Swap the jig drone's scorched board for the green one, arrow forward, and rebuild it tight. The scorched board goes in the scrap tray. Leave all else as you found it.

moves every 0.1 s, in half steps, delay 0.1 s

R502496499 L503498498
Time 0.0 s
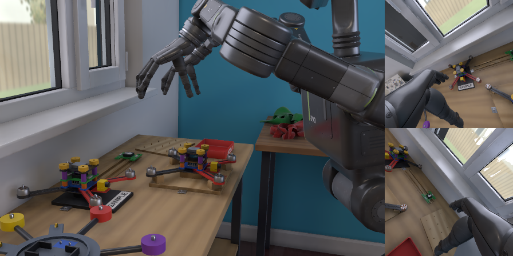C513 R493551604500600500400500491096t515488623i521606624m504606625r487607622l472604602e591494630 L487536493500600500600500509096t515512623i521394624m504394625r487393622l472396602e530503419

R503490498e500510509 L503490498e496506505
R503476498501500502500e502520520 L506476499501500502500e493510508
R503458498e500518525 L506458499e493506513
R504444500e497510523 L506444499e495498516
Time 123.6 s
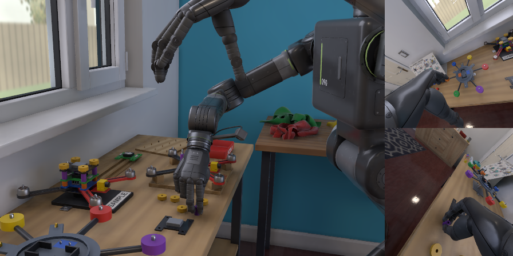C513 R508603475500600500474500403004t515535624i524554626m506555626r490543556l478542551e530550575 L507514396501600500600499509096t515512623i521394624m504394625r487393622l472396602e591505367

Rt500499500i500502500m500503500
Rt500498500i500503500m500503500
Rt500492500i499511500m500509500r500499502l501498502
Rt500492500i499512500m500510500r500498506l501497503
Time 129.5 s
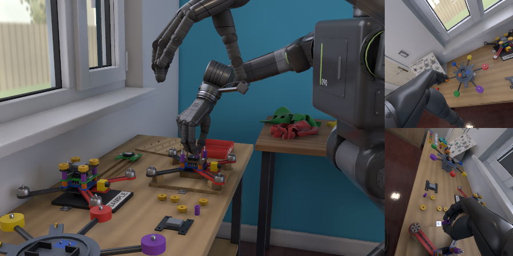C513 R506578509501600501436501423004t515537624i524558625m506553625r490542556l478541551e538538604 L507514397501600500600499509096t515512623i521394624m504394625r487393622l472396602e591505367

R486574427498452501500t501511497i498493498l500501500
R491580455498456501500t501511496e486520455
R495574480498466501500i499492497m499495498
R499560494498480501500
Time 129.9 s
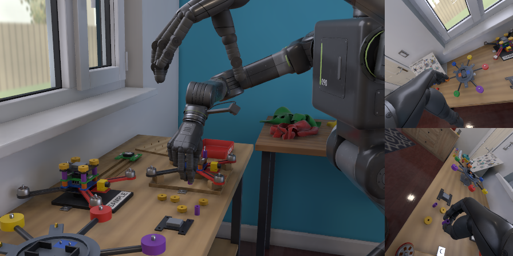C513 R502594492500600501469501405003t516538624i524558626m506553624r490543556l478542551e532544589 L507514396501600500600499509096t515512623i521394624m504394625r487393622l472396602e591505367

R502544499498492501500
R501528502t500508498m500499500
R502516503t500506499i498493498m501502501
R502508503500500500500
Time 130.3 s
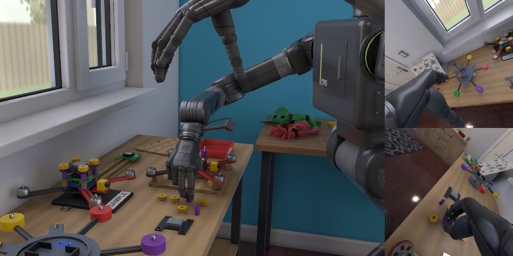C513 R502601491500600500474500403000t516539624i525557625m505550624r490543556l478542551e533546588 L507514397501600500600499509096t515512623i521394624m504394625r487393622l472396602e591505367

Rt500506498
Rt500507497i498492497m500499500
Rt500509497i497491497
Rt500510496i497490496
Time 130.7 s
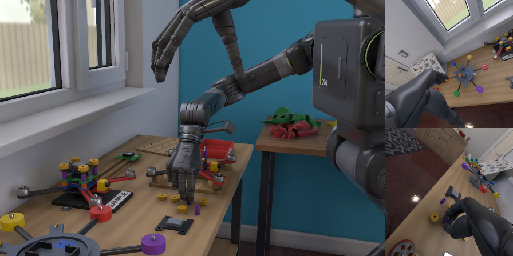C513 R502603491500600500475500403001t516539624i525558626m506551624r490543556l478542551e533547588 L507514397501600500600499509096t515512623i521394624m504394625r487393622l472396602e591505367

hold
Rt500507498i498493498
Rt500502499i500498499
Rt500499500i500501500m500501500
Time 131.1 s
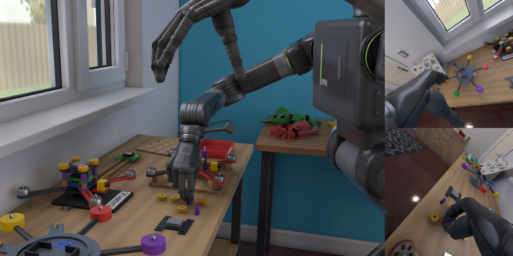C513 R502603491500600500475500403000t516539624i524558626m506551624r490543556l478542551e533547588 L507514396501600500600499509096t515512623i521394624m504394625r487393622l472396602e591505367

Rt500499500i500501500m500502500
Rt500498500i500502500m500503500
Rt500498500i500502500m500504501
Rt500494500i499505499m500509501r500499501l500499501
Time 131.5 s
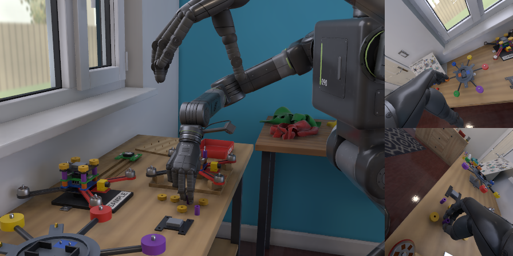C513 R502603492500600500474500403005t516537624i525561626m506552624r490543556l478542551e533547588 L507514397501600500600499509096t515512623i521394624m504394625r487393622l472396602e591505367

Rt500490500i499508499m500516501r500499502l500500503
Ri500506500m500512501r500498506l500499504
Ri500502500r500499504l501497504
R501494502l501498505
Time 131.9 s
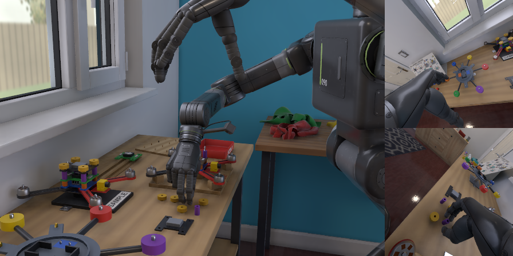C513 R502603492500600500474500403025t516527624i524568625m506567625r490541560l478541555e533547588 L507514397501600500600499509096t515512623i521394624m504394625r487393622l472396602e591505367

R501478502t499499501r500498503
R502456503500498500500r500498503
R504428511500486500500r500499503l501500502
R505408525500472500500
